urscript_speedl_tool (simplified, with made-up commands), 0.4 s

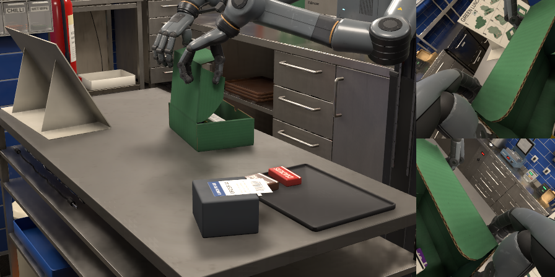R -94 365 1898, -5 100 -1, -65 -4 -76, 50, tips 17 13 124, 27 80 124, 6 80 125, -16 81 121. L -17 370 1689, -4 100 -3, 98 4 -18, 50, tips 16 -13 123, 27 -80 125, 6 -80 124, -16 -81 121. Base. Camera 1404, 0 30 95, 100 1 0

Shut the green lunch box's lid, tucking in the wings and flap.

right: speedl(in_tool([0.025, -0.007, 0.015, -0.10, -0.05, 0.00]), a=5)
right: rq_move(122)
right: set_thumb([0.000, 0.000, 0.000])
right: set_index([0.000, 0.000, 0.000])
right: set_middle([0.000, 0.000, 0.000])
right: set_ring([0.000, 0.000, 0.000])
left: speedl(in_tool([0.041, 0.006, 0.017, 0.09, -0.06, 0.00]), a=5)
left: rq_move(121)
left: set_thumb([0.000, 0.000, 0.000])
left: set_index([0.000, 0.000, 0.000])
left: set_middle([0.000, 0.000, 0.000])
left: set_ring([0.000, 0.000, 0.000])
set_base([0.000, 0.000, 0.000])
